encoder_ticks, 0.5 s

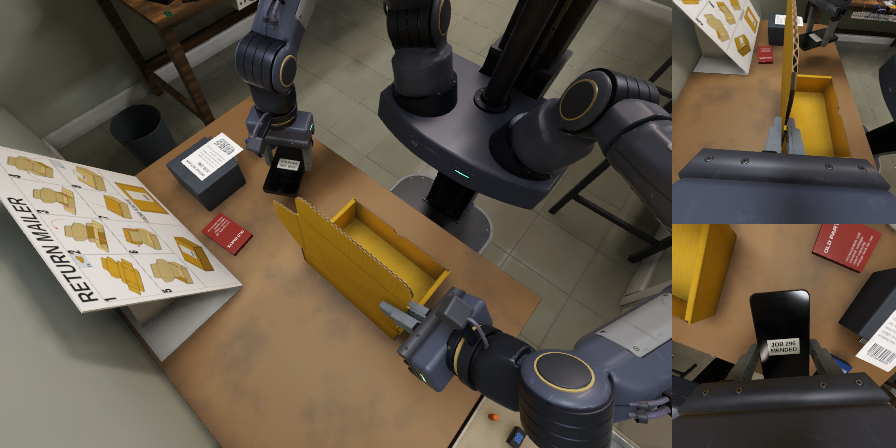R joints -13 28 -10 99 -19 55 -17, 469 -204 107, 0 0 -100, 52 -85 0, 71. L joints 39 65 75 67 -33 78 -72, 578 140 166, -3 -77 -64, -100 4 0, 6. Torso joints 516. Base. Camera 713 165 643, -33 -33 -88, -68 74 -2
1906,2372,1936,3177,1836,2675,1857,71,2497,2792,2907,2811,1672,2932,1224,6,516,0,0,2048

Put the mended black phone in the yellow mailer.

1847,2432,2013,3128,1809,2711,1750,61,2497,2792,2905,2813,1670,2930,1226,0,515,0,0,2048
